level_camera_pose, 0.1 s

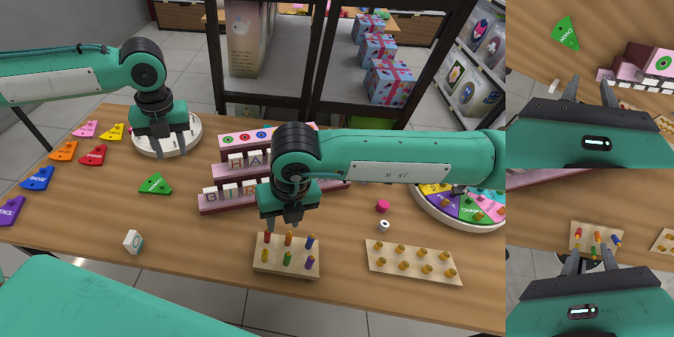R 63 464 265, 1 100 1, 98 -1 22, 42. L -191 403 419, -1 100 0, 98 1 21, 42. Base. Camera 1389, 0 74 67, 100 0 0
R516616316501600501598499522042 L452601355499600500598501521042 B500500500

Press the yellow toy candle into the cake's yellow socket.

R510617308500600500598500522042
